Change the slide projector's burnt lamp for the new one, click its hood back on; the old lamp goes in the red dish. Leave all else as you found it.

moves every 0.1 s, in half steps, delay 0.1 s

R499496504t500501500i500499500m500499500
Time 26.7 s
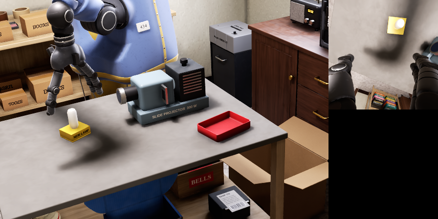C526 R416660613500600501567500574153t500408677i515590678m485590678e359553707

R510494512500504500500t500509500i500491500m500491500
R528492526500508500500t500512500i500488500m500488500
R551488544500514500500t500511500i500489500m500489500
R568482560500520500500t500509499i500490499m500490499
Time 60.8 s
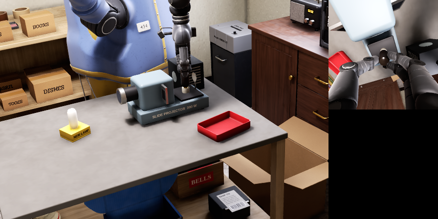C526 R504670684500600501472499596019t500478676i515520677m485519678e399548697

R501492504498402500500e506486511
R502492502498404500500e506488511
R501492504498404500500e508486514
R501492504498404500500e507484516
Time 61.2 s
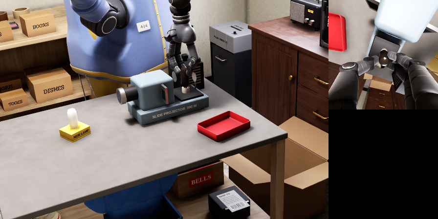C526 R504670684500600500415500552019t500478676i515520677m485519678e400544701

R501492504500404500500e507484518
R499492504500404500500e507484518
R499492504498404500500e505484517
R499492504498404500500e505484517
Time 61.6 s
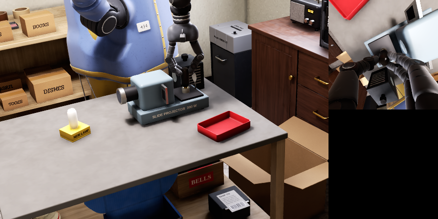C526 R504670684500600500400500491019t500478676i515520677m485519678e402539705

R500492502498404500500e507484518
R500492502498406500500e507484518
R500492502500412500500e499496504
R500492502500420500500e485526473
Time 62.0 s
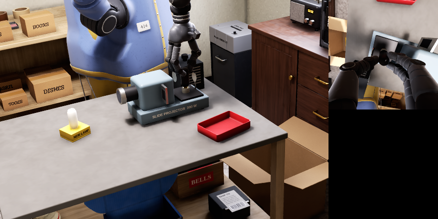C526 R504670685499600500436500423019t500478676i515520677m485519678e404536708

R500492502500436500500e476542455
R500492502500466498500e484530468
Re494510489
R502492502498500500500
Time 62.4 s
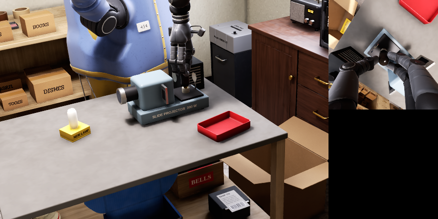C526 R504670685500600501456501410019t500478676i515520677m485519678e400542703

hold
Rt500515494i500489496m500488496
Rt500504499i500497499m500497499
Rt500499500i500501500m500501500
Rt500498500i500502500m500502500
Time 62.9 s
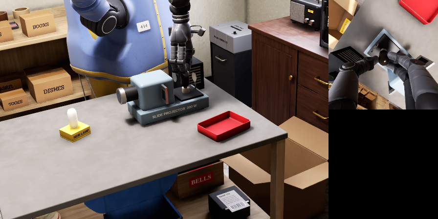C526 R504670685500600500456500410022t500476677i515521678m485520678e401541703

Rt500497500i500503500m500503500
Rt500496500i500505500m500506500
Rt500496499m500506499
Rt500498499
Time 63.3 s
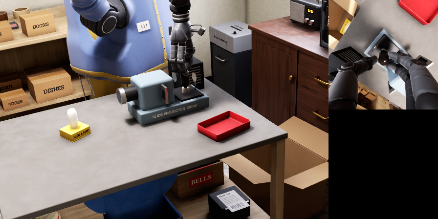C526 R504669685500600500455500411031t500472677i515525678m485526678e400541703

Ri500502500m500502500
hold
R500494502500504500500m500499500e496512489
R500488502500516500500t500500501m500499500e490524476
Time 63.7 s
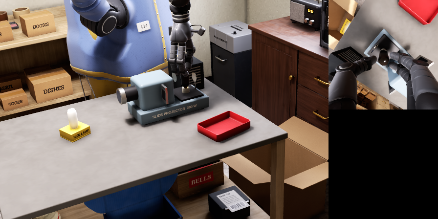C526 R504669685500600500454500411034t500471676i515527678m485528678e400542703

R500484502500532500500e485540461
R500488502500548500500e483552450
R500494502500564500500e493532470
R502498502500580500500
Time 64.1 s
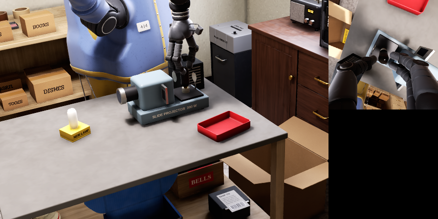C526 R504668684500600500421500439033t500471677i515527678m485527678e397549695

R501496504500592500500
R502496502500594500500
R500496500502594500500e497520481
R500498502502594500500
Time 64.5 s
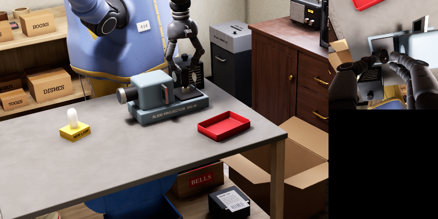C526 R504667684500600501400500506033t500471677i515527678m485527678e397552693

R500498502500594500500
R500496502500596500500e497520483
R500498502500596500500
R500498502500596500500
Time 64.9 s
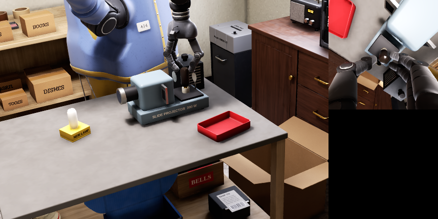C526 R504668684500600500430500571033t500471677i515527678m485527678e396555690

R497496504500594500500e495520485
R497496504500594500500
R500498502500594500500
R500498502500596500500e497520485
